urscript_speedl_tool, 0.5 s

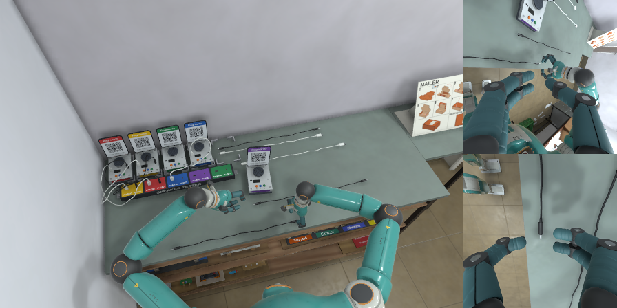R 270 1329 632, -1 100 0, -28 -1 96, 38, tips 0 -28 130, 12 27 131, -12 27 131. L 17 1088 581, 61 73 32, 67 -69 28, 17, tips 0 17 145, 12 -17 147, -12 -16 146. Base. Camera 1388, -1 80 59, 100 1 0

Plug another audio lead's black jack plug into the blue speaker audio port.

speedl(in_tool([-0.014, -0.001, 0.034, 0.02, -0.04, 0.00]), a=5) # right
rq_move(178) # right
set_thumb([0.000, 0.000, 0.000]) # right
set_index([0.000, 0.000, 0.000]) # right
set_middle([0.000, 0.000, 0.000]) # right
speedl(in_tool([-0.017, 0.017, 0.024, -0.01, 0.00, 0.00]), a=5) # left
rq_move(220) # left
set_thumb([0.000, 0.000, 0.000]) # left
set_index([0.000, 0.000, 0.000]) # left
set_middle([0.000, 0.000, 0.000]) # left
set_base([0.000, 0.000, 0.000])
